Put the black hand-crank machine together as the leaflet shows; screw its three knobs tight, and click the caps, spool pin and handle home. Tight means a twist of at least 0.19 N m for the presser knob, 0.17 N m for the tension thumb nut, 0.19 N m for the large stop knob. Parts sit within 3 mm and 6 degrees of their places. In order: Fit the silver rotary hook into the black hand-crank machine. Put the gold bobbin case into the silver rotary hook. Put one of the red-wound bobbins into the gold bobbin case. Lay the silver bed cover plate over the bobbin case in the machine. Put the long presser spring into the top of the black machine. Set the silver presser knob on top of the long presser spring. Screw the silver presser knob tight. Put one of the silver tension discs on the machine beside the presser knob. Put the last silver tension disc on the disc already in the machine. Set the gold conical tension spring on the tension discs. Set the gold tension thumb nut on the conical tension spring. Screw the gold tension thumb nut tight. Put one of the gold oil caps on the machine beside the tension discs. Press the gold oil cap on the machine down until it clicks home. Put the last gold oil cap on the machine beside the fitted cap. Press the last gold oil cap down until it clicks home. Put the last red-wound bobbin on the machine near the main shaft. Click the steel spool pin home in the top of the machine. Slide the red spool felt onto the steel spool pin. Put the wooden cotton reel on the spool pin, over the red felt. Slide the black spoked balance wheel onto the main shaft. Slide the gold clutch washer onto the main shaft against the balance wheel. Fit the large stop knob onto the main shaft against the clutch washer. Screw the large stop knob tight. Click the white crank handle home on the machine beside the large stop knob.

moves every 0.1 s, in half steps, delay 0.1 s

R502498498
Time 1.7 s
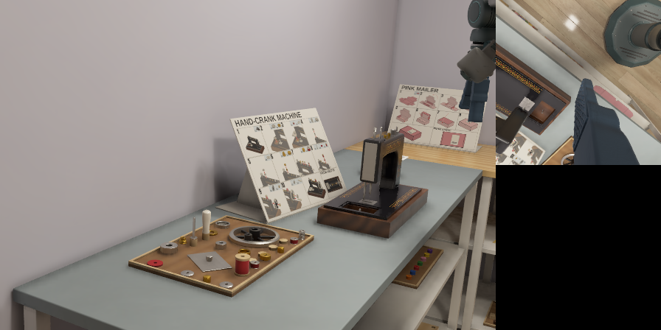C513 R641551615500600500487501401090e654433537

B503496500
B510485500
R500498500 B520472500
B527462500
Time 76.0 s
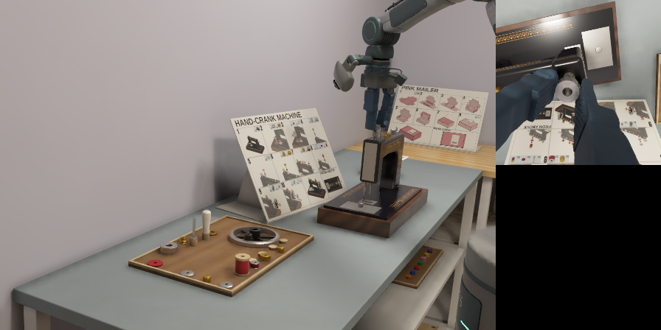C513 R587565651500600500408500462024e625470570

R503500509500616500500
R505500509500618498500
R507500507500620498500
R507500505500620500500
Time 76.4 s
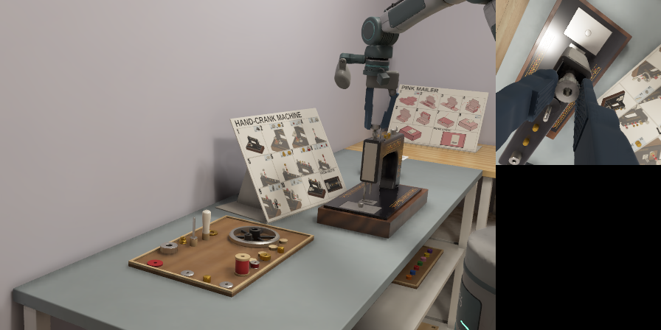C513 R587565654500600500410500544024e625471572

R510500504500620500500
R510500502500620498500
R510500500500618498500
R511500498500618498500
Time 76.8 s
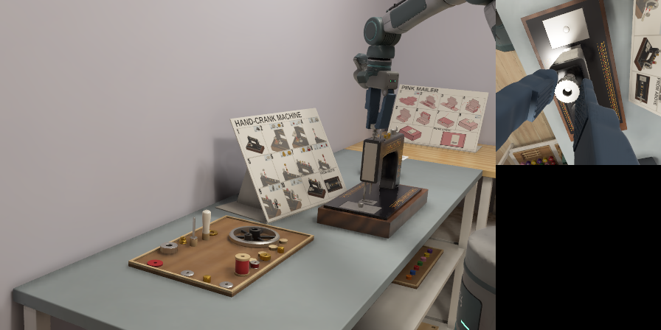C513 R589565655500600500464500593024e625471572

R511500496500620500500
R509500493500614500500
R507500493500588500500
R503500494500560500500
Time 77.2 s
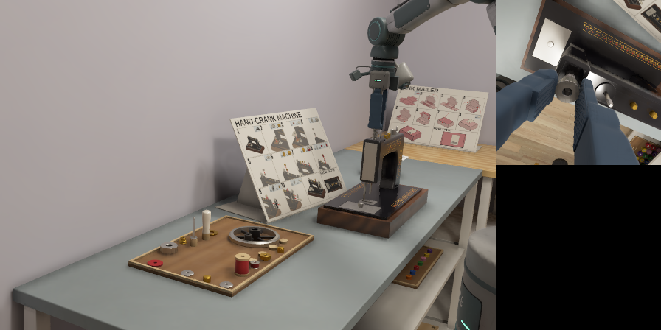C513 R591565655500600501549500587024e627470571

R501500494500544500500
R501500494498540500500
R501500496498540500500
R501498496500536500500
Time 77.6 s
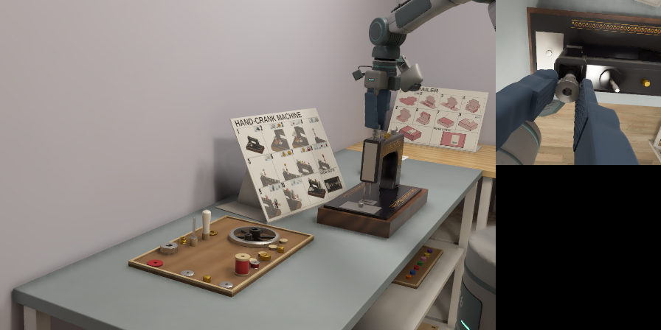C513 R592565654500600500573500569024e627470571

R499498496500524500500
hold
hold
R500496498
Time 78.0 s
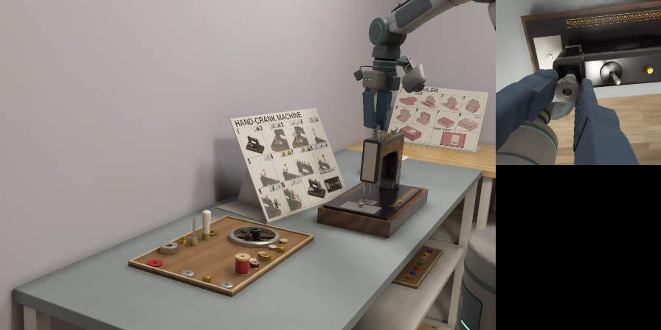C513 R592565654500600500579500561024e627470571

hold
hold
hold
R502496498
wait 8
R500498498500500500511
hold
R498500498
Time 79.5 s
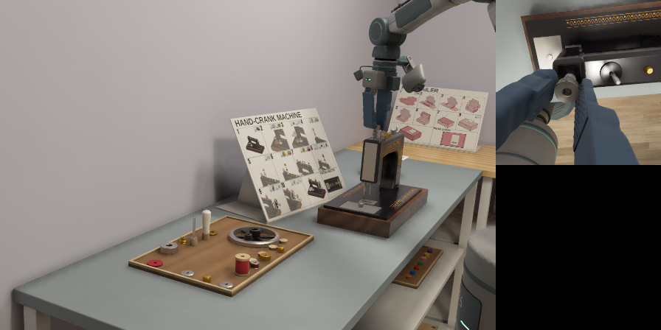C513 R592565654500600500579500561035e627470571

hold
R500498498502490500500
R502498502502468500500
R499498506500438502500
